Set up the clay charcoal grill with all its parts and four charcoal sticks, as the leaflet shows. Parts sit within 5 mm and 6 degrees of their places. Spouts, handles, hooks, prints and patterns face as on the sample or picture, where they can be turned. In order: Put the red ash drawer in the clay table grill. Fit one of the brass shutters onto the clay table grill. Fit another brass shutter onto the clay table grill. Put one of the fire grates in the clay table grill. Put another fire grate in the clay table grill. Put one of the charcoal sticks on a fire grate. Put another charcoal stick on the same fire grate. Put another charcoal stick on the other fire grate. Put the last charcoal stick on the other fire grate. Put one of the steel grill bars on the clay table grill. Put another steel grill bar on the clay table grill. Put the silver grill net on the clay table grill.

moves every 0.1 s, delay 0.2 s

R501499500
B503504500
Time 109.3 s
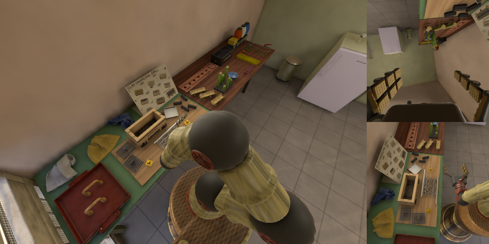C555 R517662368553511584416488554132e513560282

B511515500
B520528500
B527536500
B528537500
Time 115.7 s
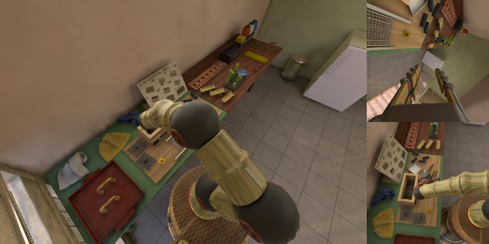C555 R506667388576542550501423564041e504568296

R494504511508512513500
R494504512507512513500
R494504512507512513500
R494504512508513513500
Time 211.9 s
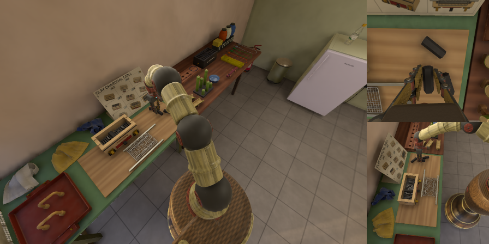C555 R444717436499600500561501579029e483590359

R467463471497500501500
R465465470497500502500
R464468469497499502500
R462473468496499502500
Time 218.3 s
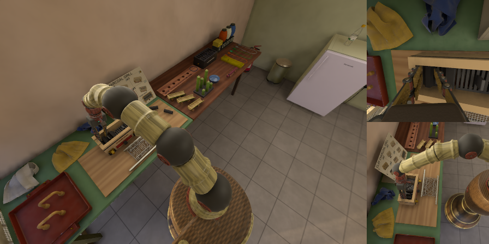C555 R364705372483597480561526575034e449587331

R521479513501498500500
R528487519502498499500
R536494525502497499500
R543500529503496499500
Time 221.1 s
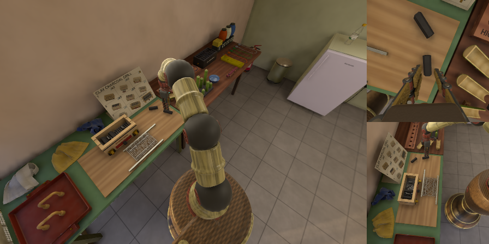C555 R467712441499600500534500594034e495583359

hold
hold
R498498498
hold
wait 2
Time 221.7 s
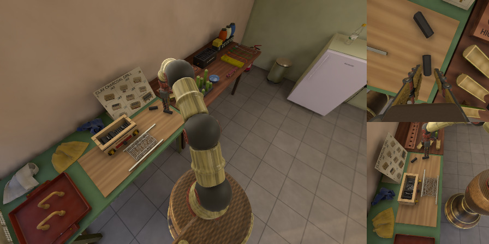C555 R467712441500600501534500594034e495583359

R499504498500500500512
R499511498
R499521497
R499525498
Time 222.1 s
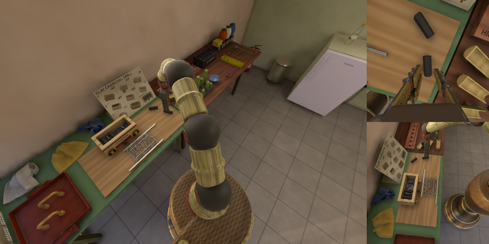C555 R467714441500600500534500594034e495583360

R500526498
R500520498
R500512498
R500506498
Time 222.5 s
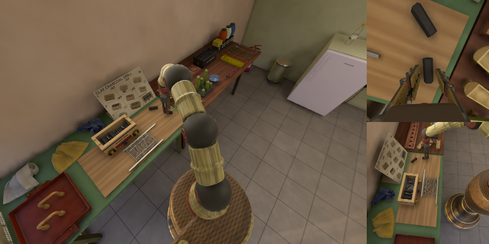C555 R466724441500600500534500594046e494590362

hold
hold
R500498499
hold
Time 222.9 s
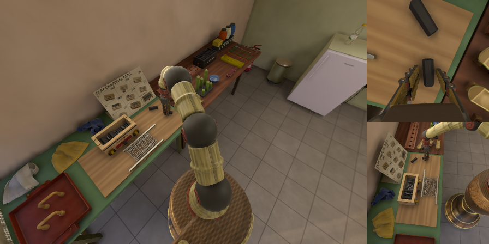C555 R466728441500600500534500594046e493592363

R500498499500499500478
hold
R500498499500500500500
hold
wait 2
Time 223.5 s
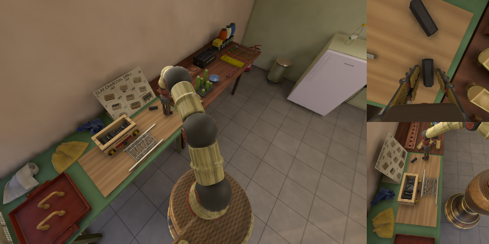C555 R466728441500600500533500594041e493592363

R500498498
hold
R500497498500500500494
R500494499
R499490499
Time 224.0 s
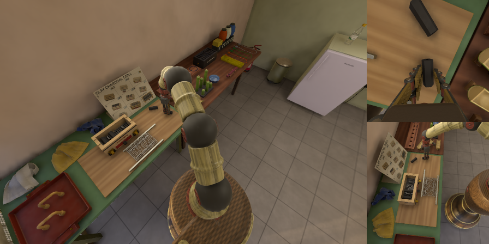C555 R466728441500600500533500594029e493592363

R497483497
R494476494501501499500
R487468490501502499500
R480463485501503499500
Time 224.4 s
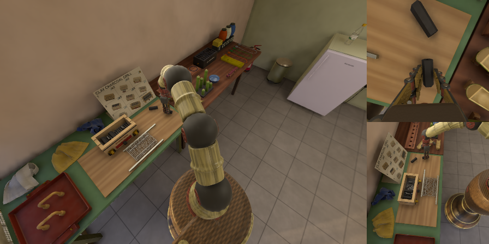C555 R466725440500600500533500594029e493590362

R472460480502503498500
R467460476502504498500
R463462473502505498500
R462464473502505498500
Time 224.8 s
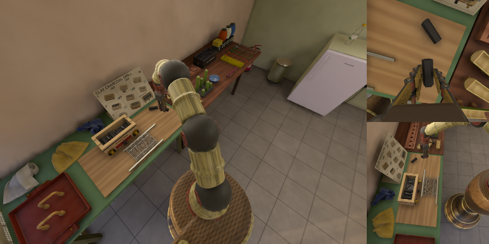C555 R458711435501600503537497593029e490580355

R459470471502505498500
R457477470503506498500
R455486468503506498500
R454491467503506498500
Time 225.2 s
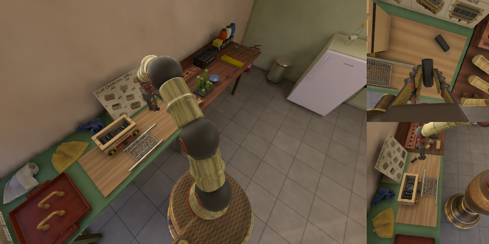C555 R443697425505600506543493590029e483571344

R452495466503506498500
R452497466504506498500
R452499465504506498500
R453499465504506499500
